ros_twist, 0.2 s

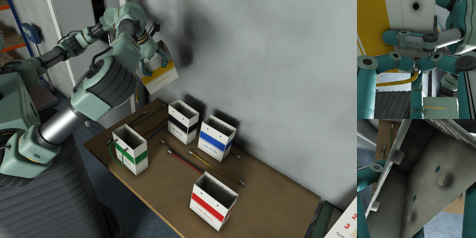R 563 3 1339, 42 21 -89, 2 -98 -22, 67, tips 0 -50 147, 32 21 146, -30 21 145. L 516 61 1367, 3 -96 -28, 8 -28 96, 7, tips 0 11 132, 10 -6 131, -10 -5 131. Base. Camera 227 -730 1801, 40 62 -68, 87 -49 6

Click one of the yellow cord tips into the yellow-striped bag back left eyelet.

right_twist: {linear: {x: -0.002, y: -0.002, z: -0.001}, angular: {x: 0.00, y: 0.00, z: -0.02}}
right_gripper: {position: 0.052}
right_thumb: {thumb_x: 0.000, thumb_y: 0.000, thumb_z: 0.000}
right_index: {index_x: 0.005, index_y: -0.005, index_z: 0.001}
right_middle: {middle_x: -0.009, middle_y: -0.002, middle_z: 0.002}
left_twist: {linear: {x: 0.001, y: -0.005, z: -0.001}, angular: {x: 0.00, y: 0.00, z: 0.00}}
left_gripper: {position: 0.006}
left_thumb: {thumb_x: 0.000, thumb_y: 0.000, thumb_z: 0.000}
left_index: {index_x: 0.000, index_y: 0.000, index_z: 0.000}
left_middle: {middle_x: 0.000, middle_y: 0.000, middle_z: 0.000}
cmd_vel: {linear: {x: 0.000, y: 0.000}, angular: {z: 0.00}}
